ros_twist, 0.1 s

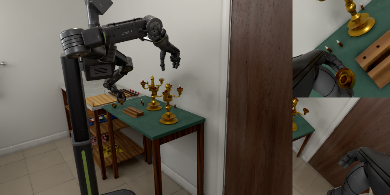R 304 -453 521, 0 0 -100, 94 34 0, 55, tips 13 5 105, 20 73 106, 5 73 105, -8 34 55, -17 33 50. L 258 550 84, 2 -8 -100, -96 -26 0, 42, tips 13 -12 105, 20 -67 105, 5 -67 105, -8 -33 49, -18 -34 44. Base. Camera -82 -1378 695, 27 92 -29, 95 -30 -6

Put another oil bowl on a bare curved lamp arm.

right_twist: {linear: {x: 0.000, y: 0.000, z: 0.000}, angular: {x: 0.00, y: 0.00, z: 0.00}}
right_gripper: {position: 0.055}
right_thumb: {thumb_x: 0.000, thumb_y: 0.000, thumb_z: 0.000}
right_index: {index_x: 0.000, index_y: 0.000, index_z: 0.000}
right_middle: {middle_x: 0.000, middle_y: 0.000, middle_z: 0.000}
right_ring: {ring_x: 0.000, ring_y: 0.000, ring_z: 0.000}
right_little: {little_x: 0.000, little_y: 0.000, little_z: 0.000}
left_twist: {linear: {x: 0.161, y: -0.016, z: 0.170}, angular: {x: 0.00, y: 0.00, z: 0.00}}
left_gripper: {position: 0.027}
left_thumb: {thumb_x: 0.000, thumb_y: 0.000, thumb_z: 0.000}
left_index: {index_x: 0.000, index_y: 0.000, index_z: 0.000}
left_middle: {middle_x: 0.000, middle_y: 0.000, middle_z: 0.000}
left_ring: {ring_x: 0.000, ring_y: 0.000, ring_z: 0.000}
left_little: {little_x: 0.000, little_y: 0.000, little_z: 0.000}
cmd_vel: {linear: {x: 0.000, y: 0.000}, angular: {z: 0.00}}
